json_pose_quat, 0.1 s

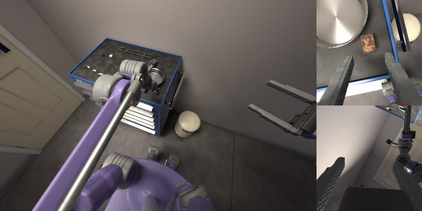R 293 -201 1237, 40 91 -7, -87 35 -36, 80. L 333 173 1037, 43 -5 -90, -12 -99 0, 51. Camera 20 23 1497, 44 17 -88, 36 -93 0
{"right": {"position": [0.293, -0.201, 1.237], "rotation": [0.629, -0.506, 0.529, 0.263], "gripper": 0.080}, "left": {"position": [0.333, 0.173, 1.037], "rotation": [0.014, 0.973, -0.059, 0.224], "gripper": 0.051}}

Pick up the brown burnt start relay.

{"left": {"position": [0.344, 0.172, 1.016], "rotation": [0.014, 0.973, -0.059, 0.225]}}
